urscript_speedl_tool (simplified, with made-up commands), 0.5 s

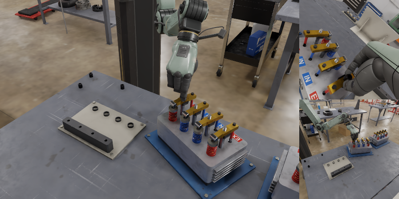R 107 510 693, 0 100 -3, -38 -3 -92, 4, tips 15 39 148, 22 70 150, 8 54 76, -14 52 68. Base. Camera 703, 0 61 79, 100 1 0

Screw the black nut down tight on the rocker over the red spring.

speedl(in_tool([0.004, 0.001, -0.004, -0.01, 0.01, 0.08]), a=5)
rq_move(255)
set_thumb([0.006, 0.002, -0.001])
set_index([0.000, 0.000, 0.000])
set_middle([0.000, 0.000, 0.000])
set_ring([0.000, 0.000, 0.000])
set_base([0.000, 0.000, 0.000])
